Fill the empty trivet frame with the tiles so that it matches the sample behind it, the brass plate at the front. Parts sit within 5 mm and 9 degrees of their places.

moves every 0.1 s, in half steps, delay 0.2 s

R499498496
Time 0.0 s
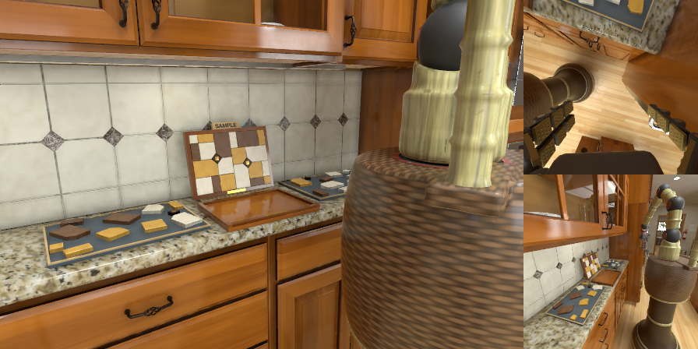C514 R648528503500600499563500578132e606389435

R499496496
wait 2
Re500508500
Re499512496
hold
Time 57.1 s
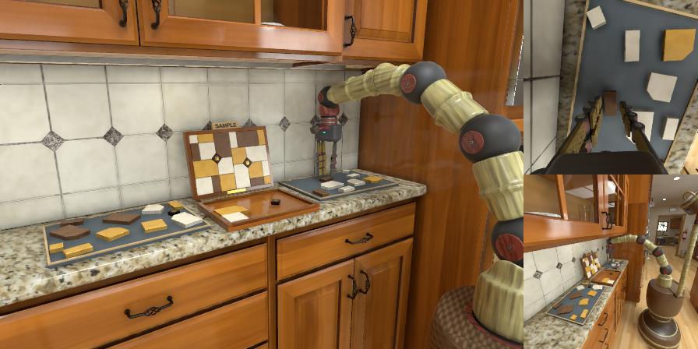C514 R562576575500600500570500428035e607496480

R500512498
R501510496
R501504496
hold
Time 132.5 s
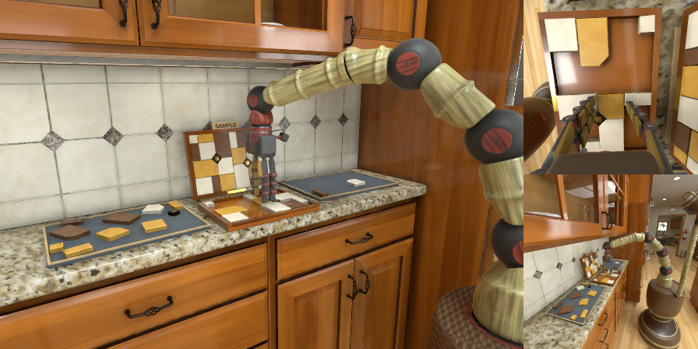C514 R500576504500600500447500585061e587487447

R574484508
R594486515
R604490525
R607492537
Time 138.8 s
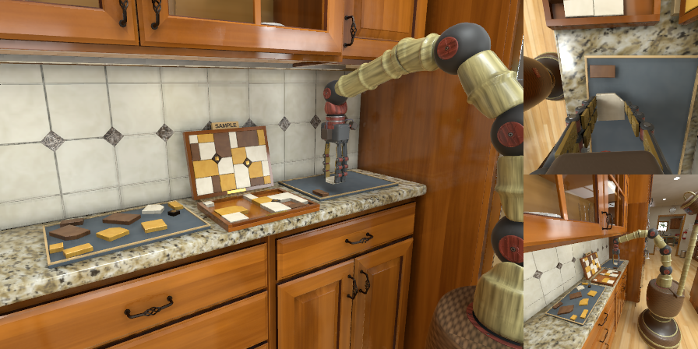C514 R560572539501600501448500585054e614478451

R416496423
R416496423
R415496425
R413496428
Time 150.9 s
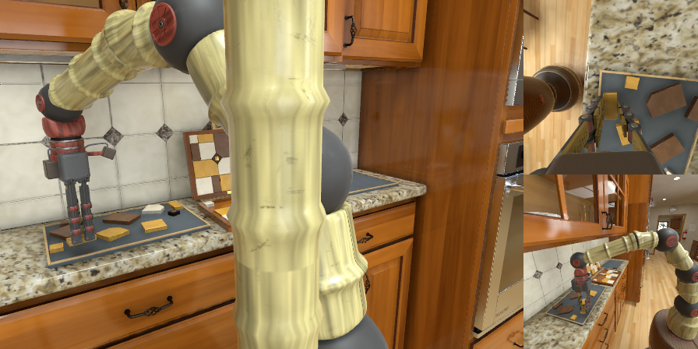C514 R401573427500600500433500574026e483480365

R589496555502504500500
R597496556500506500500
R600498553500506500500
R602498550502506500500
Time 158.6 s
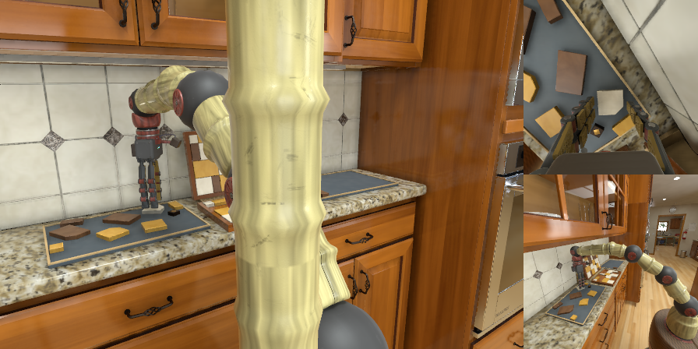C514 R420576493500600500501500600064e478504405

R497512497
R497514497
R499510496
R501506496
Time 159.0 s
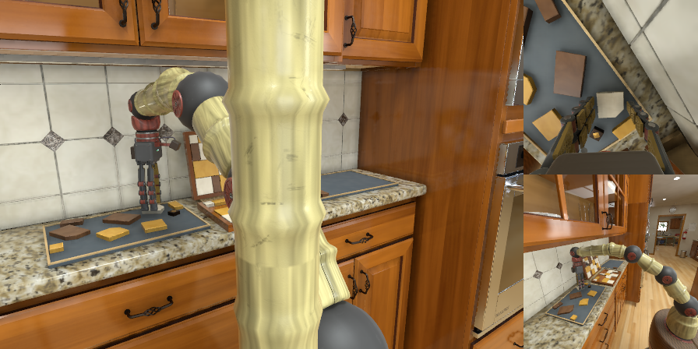C514 R419578493500600500501500600064e478504405

hold
hold
hold
R500496498500498500487
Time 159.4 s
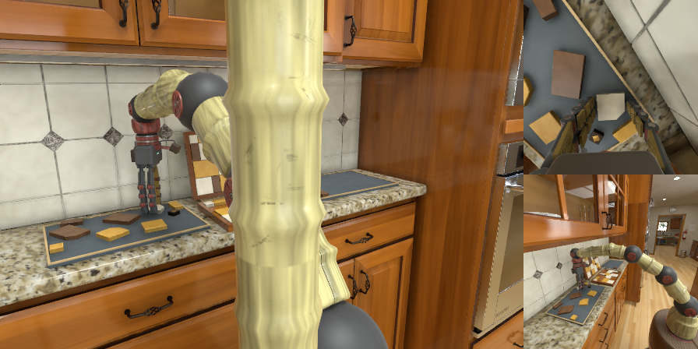C514 R419580493500600500501500600064e477504405

hold
hold
R501498496
hold
hold
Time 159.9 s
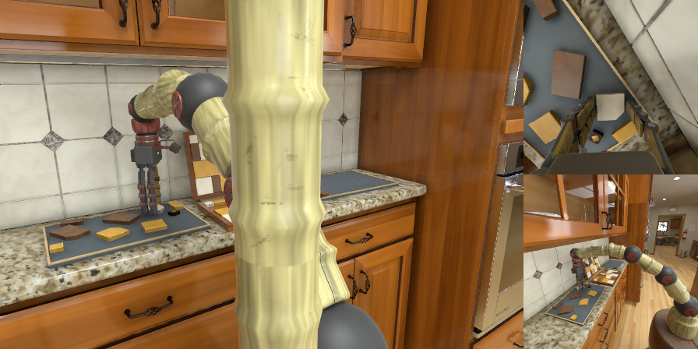C514 R419580493500600500500500600061e477504405

hold
hold
R501490498500500502495
R501480498
R505468497502502500500
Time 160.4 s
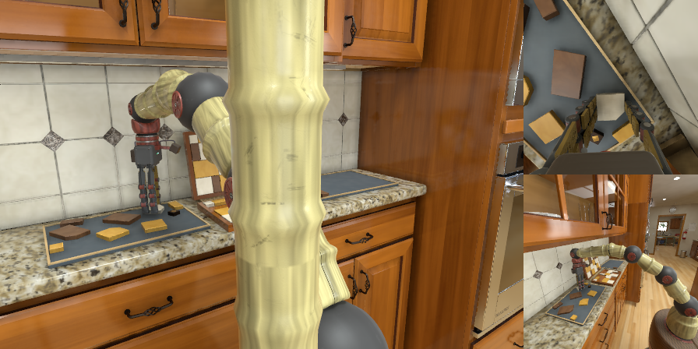C514 R419580493500600500500500600054e477504405

R510464498502506500500
R520468497500510500500
R533478499500516500500
R547488499500524500500
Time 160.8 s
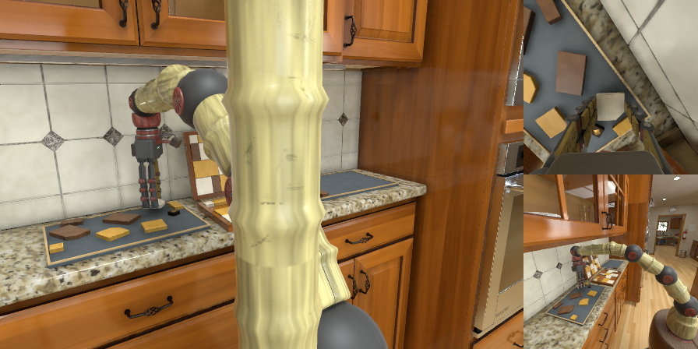C514 R420575493500600500502500600054e478503404

R560494502500532500500
R570494502500536500500
R574496501500540500500
R576496501500540498500
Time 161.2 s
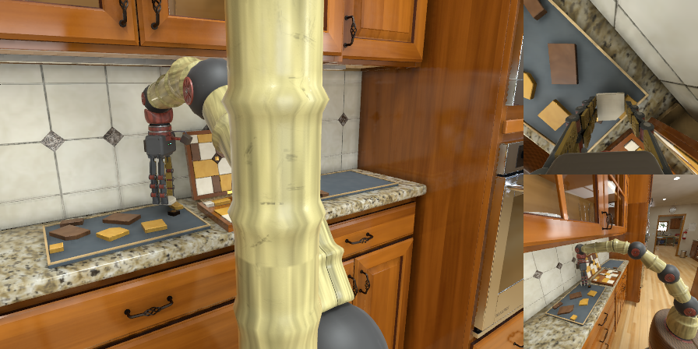C514 R430573493500600500521500598054e483499403

R574496501500540498500
R574498501500540498500
R574496501500540500500
R575494503500540500500
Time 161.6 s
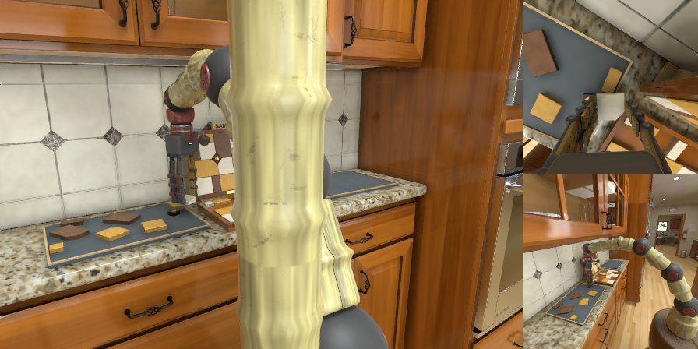C514 R445574494500600500547500588054e491494400

R576494501500540500500
R572496502500538498500
R566496501500536500500
R556496501500530500500
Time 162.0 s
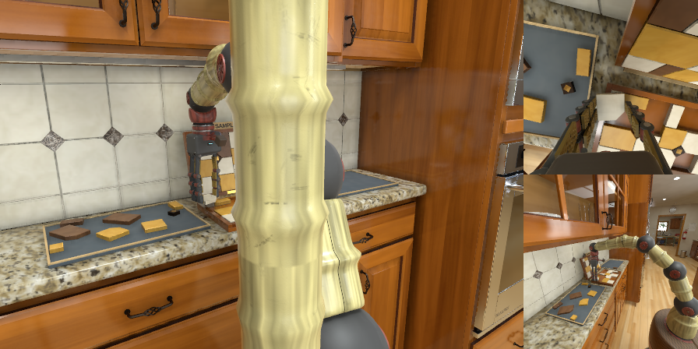C514 R461574495500600500570500571054e498490398

R545496500500524500500
R533494499500516498500
R520498497500510498500
R510500498500506500500
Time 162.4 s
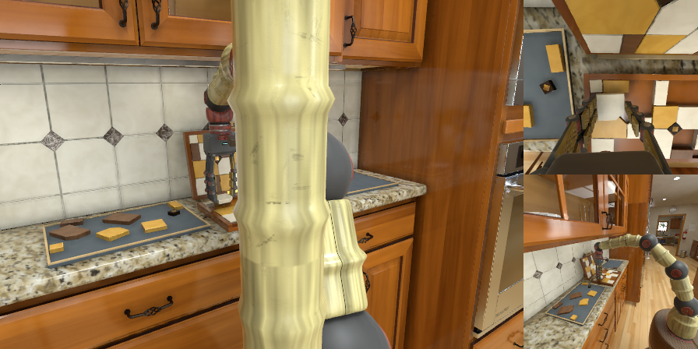C514 R471573496499600500583501556054e503488397

R503498497
hold
hold
hold
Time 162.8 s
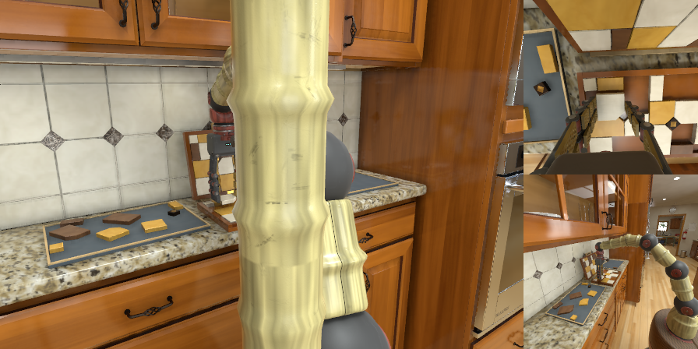C514 R473574496500600500585500553054e505488397

R500500500
R500502500
R500504500
R501506498
R501512496
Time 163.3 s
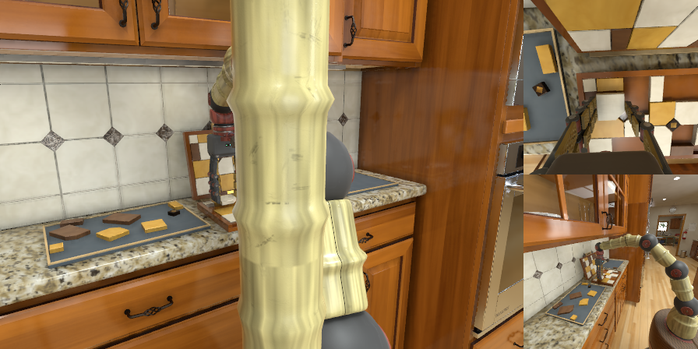C514 R473575496500600500585500553054e505488397

R501516496
R500512498
R500506498502500500500
R500500498
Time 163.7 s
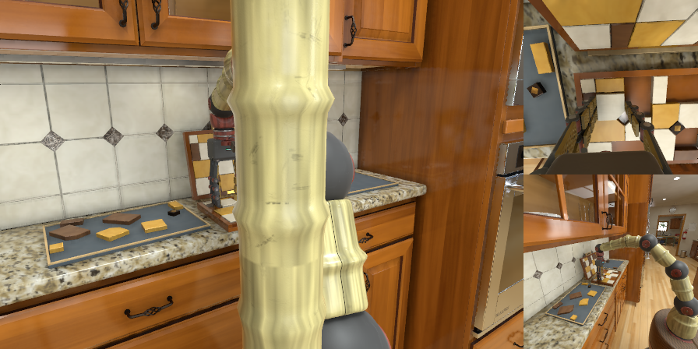C514 R473578496500600500585500553054e504489397

hold
hold
R500496498500500500510
R500496498500500500507
hold
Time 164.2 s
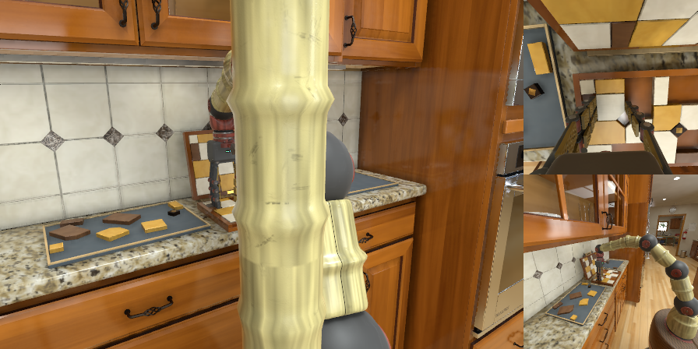C514 R473579496500600500585500553054e504489397

hold
hold
hold
R501490498
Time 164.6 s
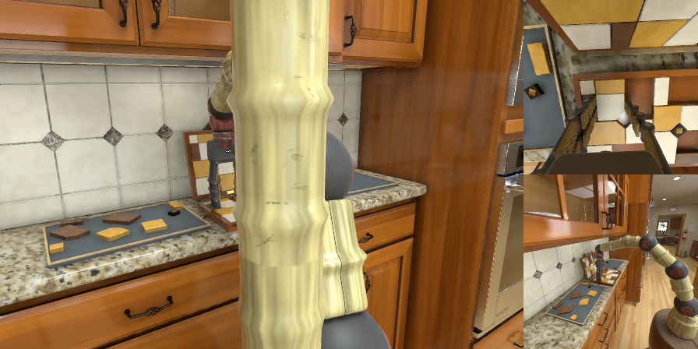C514 R473579497500600500585500553058e504489398

R501478498
R497472497
R489478496500498500500
R475486498500498500494
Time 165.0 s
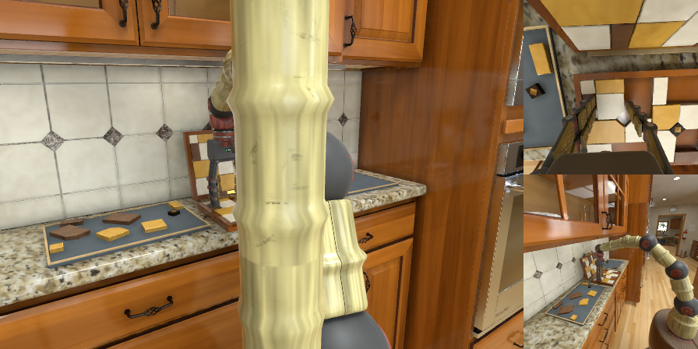C514 R473578497500600500585500553061e504489397

R459492501500496500500
R441492503500496500487
R425492505500494500500
R413494506500494500482
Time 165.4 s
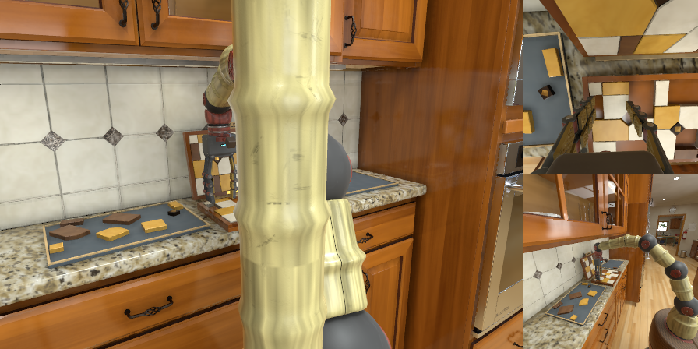C514 R469575497500600500584500554061e502489398

R409496505500494500500
R411498504500494502489
R417496505500494502500
R429500504500494502500
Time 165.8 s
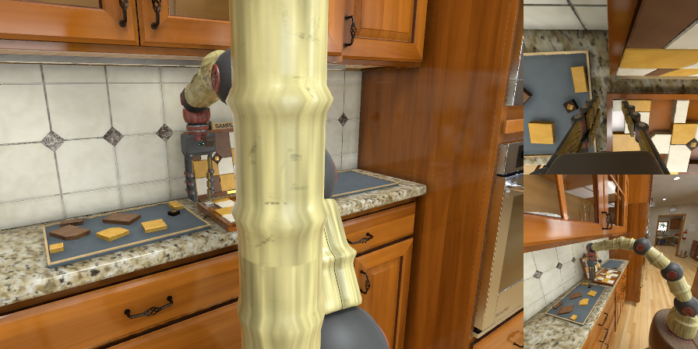C514 R452574499501600500582500557042e494495403

R443504503
R461506499502496500500
R477504499
R487500497
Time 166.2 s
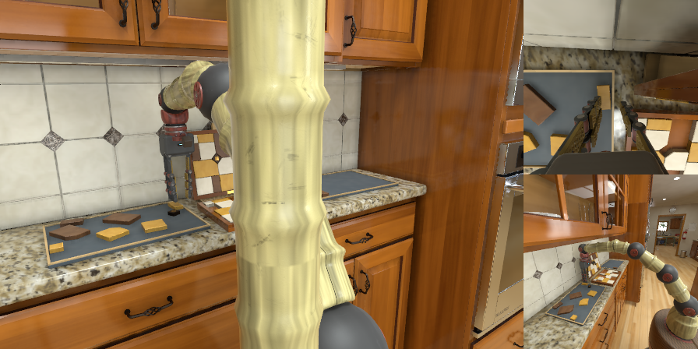C514 R437575500500600500580500560036e486501407

R495500497500500502500
R500496498
hold
hold
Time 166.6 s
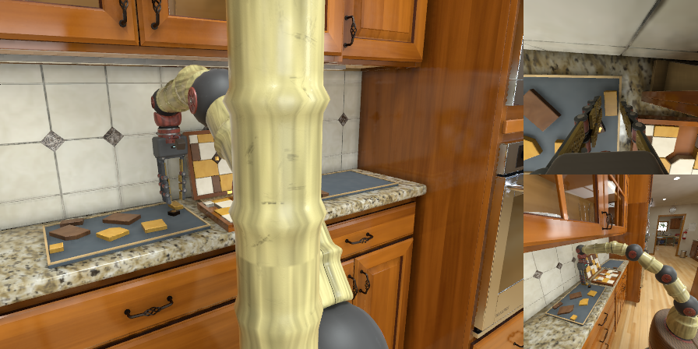C514 R433576500501600500579499561036e484503408

R501502496
R501508496
R501512498
R500512498
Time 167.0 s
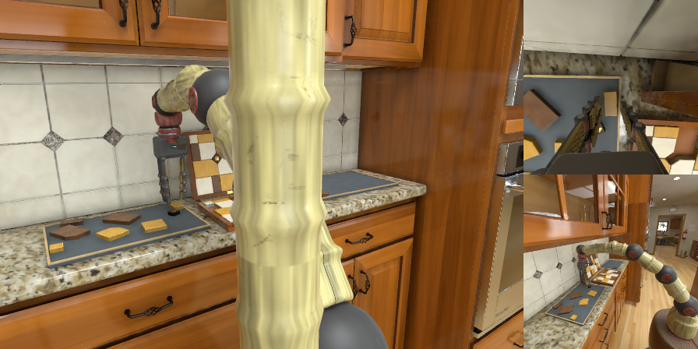C514 R433576500500600500579500561036e484503408

R501510498
R501506496
hold
hold
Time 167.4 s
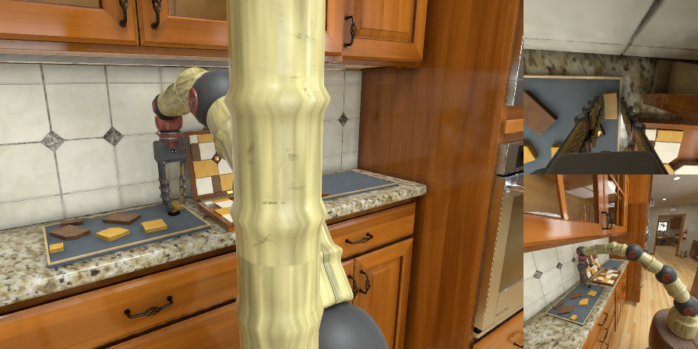C514 R433580501500600500579500561036e484503408

R500496498500500500487
hold
hold
R501496496
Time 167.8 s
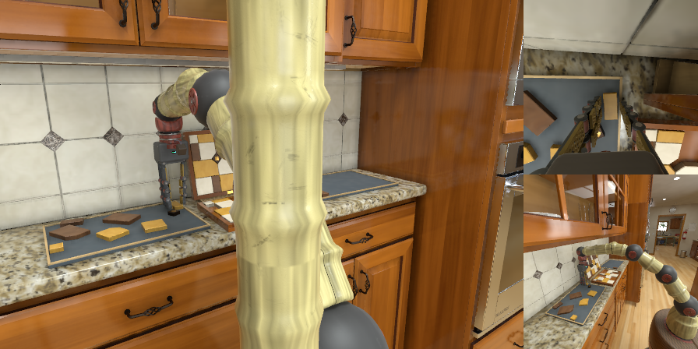C514 R433580501500600500579500561036e484503408

hold
hold
R501494498
R501486498
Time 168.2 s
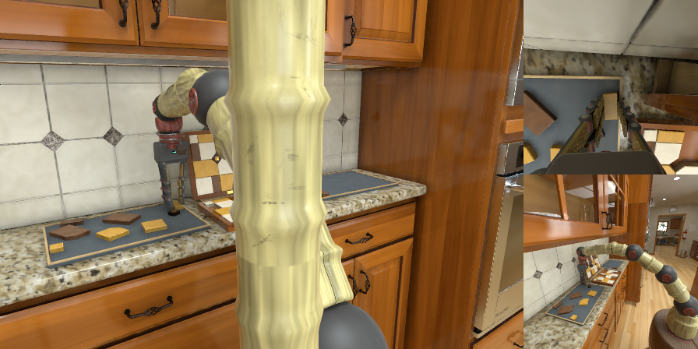C514 R433580500500600500579500561027e484503408

R501474498500500500495
R509464494
R519464492500502500500
R538472487
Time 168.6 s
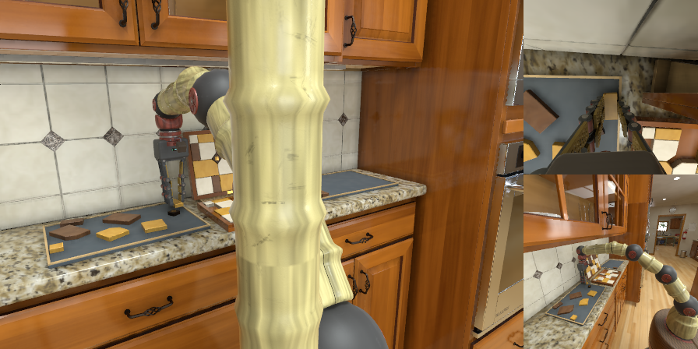C514 R433577501500600500579500561026e484503408

R554486485500502500500
R577492488500502500500
R595496492500504500500
R605496500
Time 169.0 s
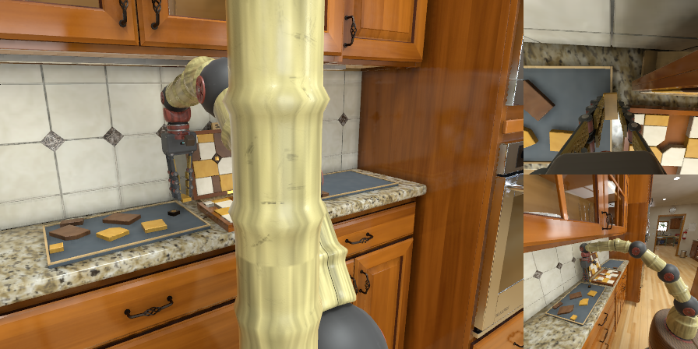C514 R442573499500600500580500560026e488498405

R605496509500504498500
R604496523500504498500
R600496534
R597498545500504500500
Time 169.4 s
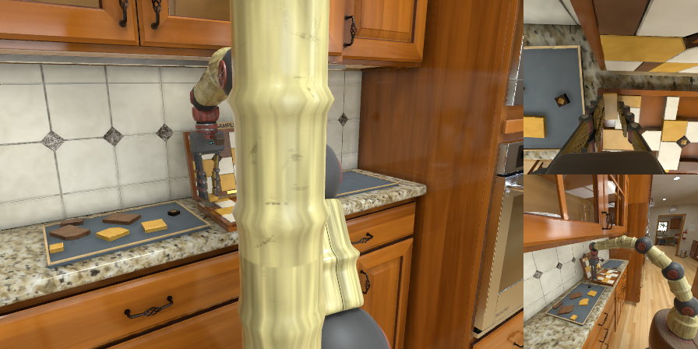C514 R463573500500600500581500558026e498492401

R594496550
R591496557501504498500
R590496559501504498500
R588496560501504498500
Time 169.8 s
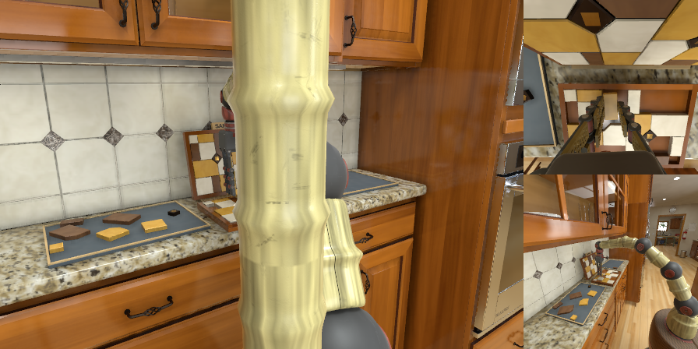C514 R482573510499600499583501556026e506495407

R587496558502504500500
R582496551
R576496544502502500500
R563496533
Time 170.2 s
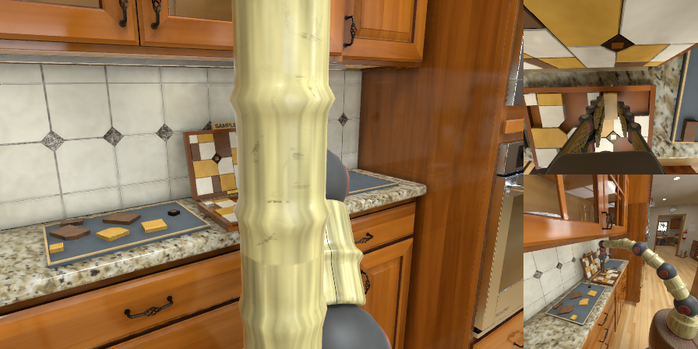C514 R500573522500600499584501554026e513502417

R550496521501502498500
R533498511
R521498503500502500500
hold
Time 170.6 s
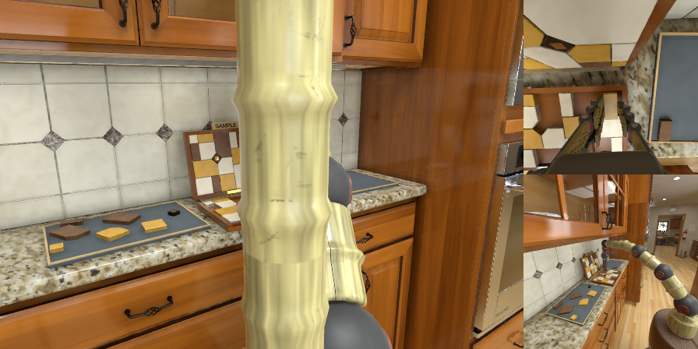C514 R512573529500600500585500553026e518509423

hold
hold
hold
hold
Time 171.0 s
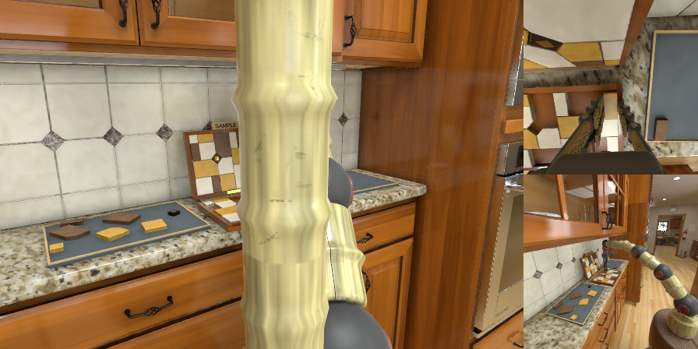C514 R514574530500600500585500553026e519510425

R501498496
R499502496502500500500
R499504496
R499506496
R501512498
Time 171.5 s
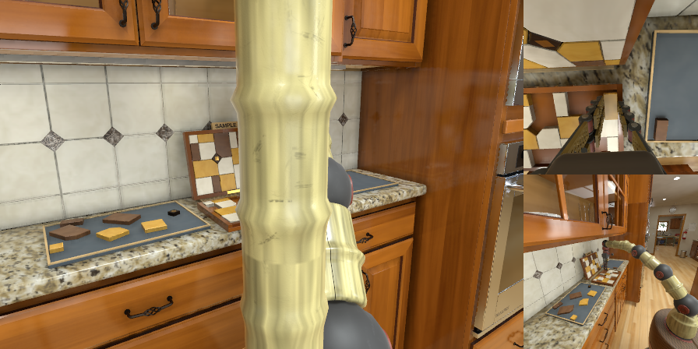C514 R514574530500600500585500553026e519510424

R501516498
R501510498
R501502498
hold
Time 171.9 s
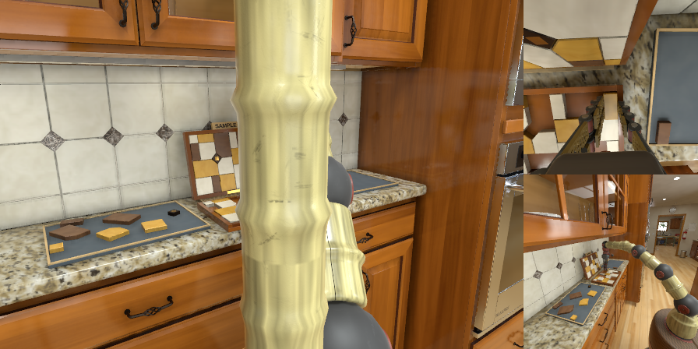C514 R514577530500600500585500553026e519510424

hold
hold
R501496496500500500510
R501496496500500500507
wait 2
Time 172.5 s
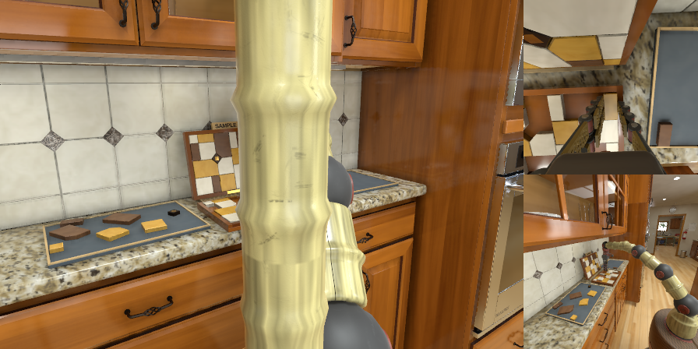C514 R514578530500600500585500553026e519510424

hold
hold
R499492496
R499484496
R505478497
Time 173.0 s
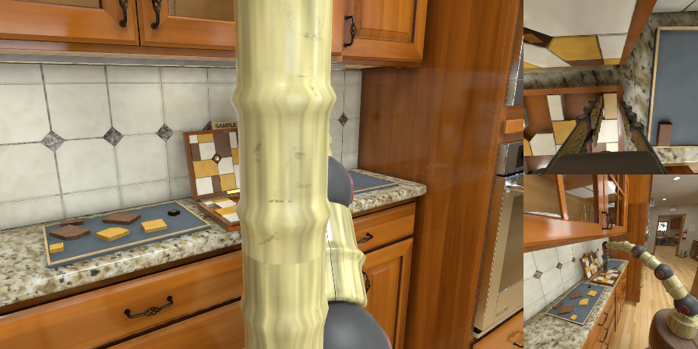C514 R514578530500600500585500553033e519510424

R514478497
R530480495
R546480495500502500500
R569482494500504500503
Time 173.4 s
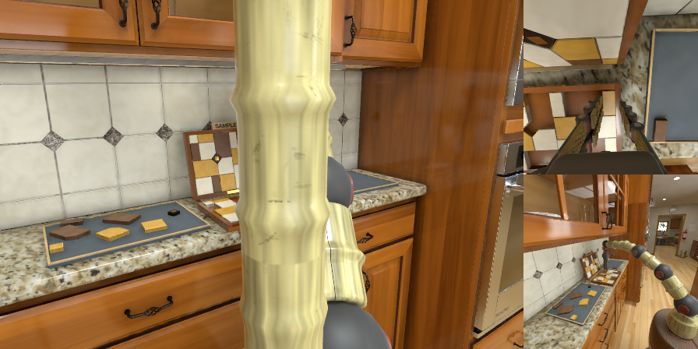C514 R516575530500600500585500553033e520510424

R586486492500504500500
R597492492500504500500
R593498493500504500500
R581508494
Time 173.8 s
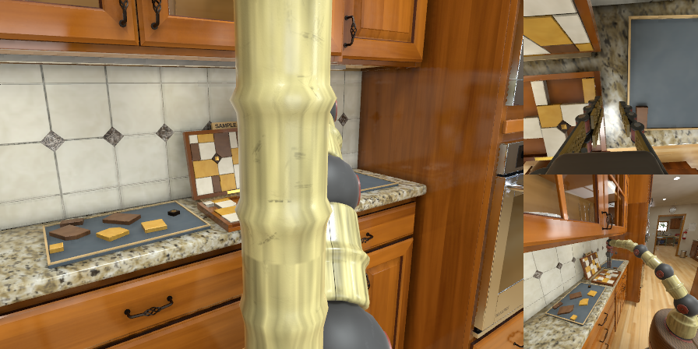C514 R530572529500600500586500551033e526509424

R565514495
R546512495501502498500
R528510496
R515504494
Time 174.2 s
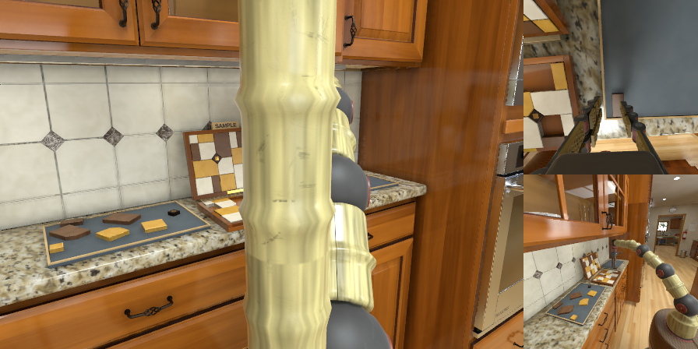C514 R546575529500600500587501549036e534510424

R507500496500500500500
hold
hold
R499496496
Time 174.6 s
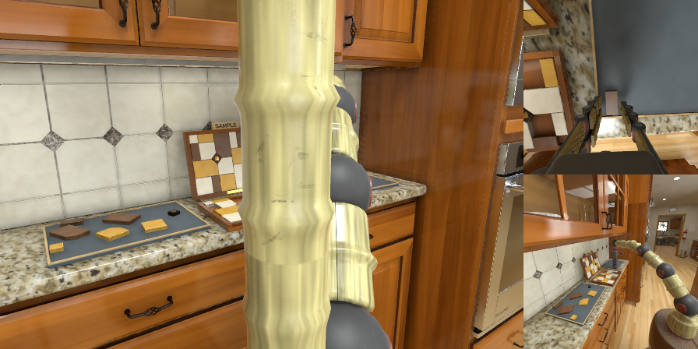C514 R549576529500600500587500549036e535510424

hold
hold
R501502498
R502508500500502500500
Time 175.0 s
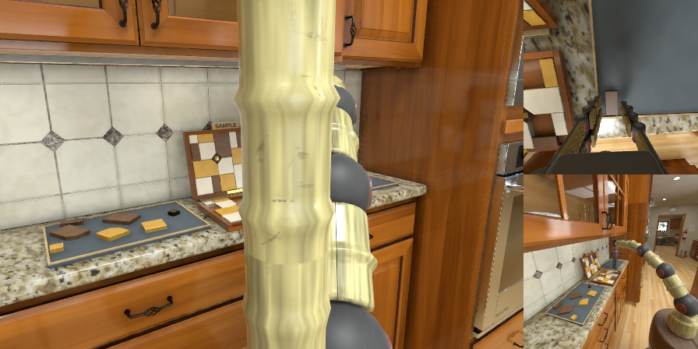C514 R549576529500600500587500549036e535510424

R501512498
R500512498
R499508496
R499504496
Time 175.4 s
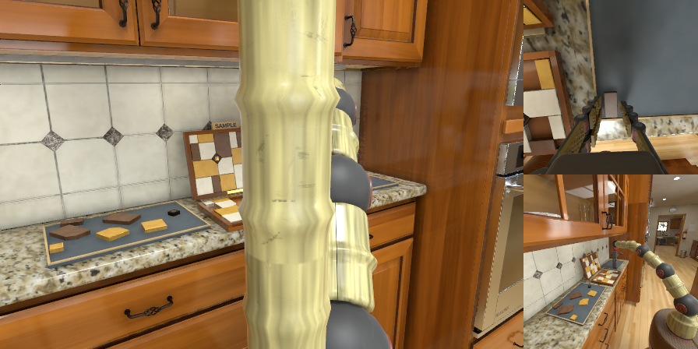C514 R549578529500600500588500548036e535511424

hold
hold
R501496498500500500487
hold
hold
